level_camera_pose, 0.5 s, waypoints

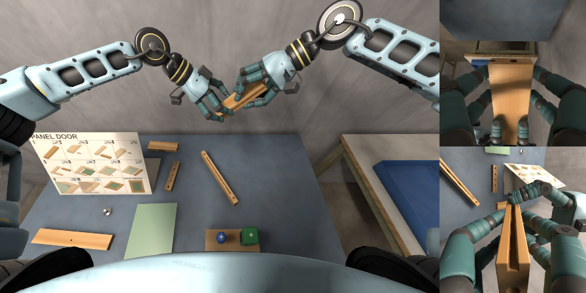R 62 271 352, -71 70 -1, -70 -71 0, 17, tips 19 -16 132, 19 17 132, -19 18 131, -19 -17 132. L 13 312 354, 71 71 -2, 1 1 100, 43, tips 19 27 130, 19 -32 131, -19 -31 131, -19 27 131. Base. Head 0 55. Camera 722, 0 82 57, 100 0 0
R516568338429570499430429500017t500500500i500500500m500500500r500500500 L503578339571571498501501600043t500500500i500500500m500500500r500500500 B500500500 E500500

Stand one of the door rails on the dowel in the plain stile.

R516568338429570499430429500000t500529483i500458471m500459473r500542471 L503577339571571498501501600058t500511500i500489500m500490500r500511500 E501500
